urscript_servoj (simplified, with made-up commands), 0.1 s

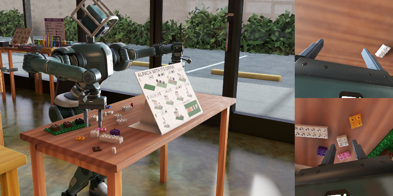R joints 109 61 -116 85 -80 82 -103, 495 -398 55, 0 0 -100, -82 -58 0, 47. L joints 111 79 -100 113 98 -98 34, 380 382 117, 0 0 -100, 0 -100 0, 110. Torso joints 221. Base. Camera 1520 -1263 503, -62 74 -24, 77 64 1
right: servoj([1.9058, 1.0560, -2.0259, 1.4906, -1.3994, 1.4256, -1.7997])
right: rq_move(145)
left: servoj([1.9396, 1.3864, -1.7523, 1.9708, 1.7033, -1.7112, 0.5876])
left: rq_move(0)
set_torso([0.221])
set_base([0.000, 0.000, 0.0000])

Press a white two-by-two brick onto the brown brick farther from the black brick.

right: servoj([1.9046, 1.0595, -2.0263, 1.4963, -1.4042, 1.4208, -1.7941])
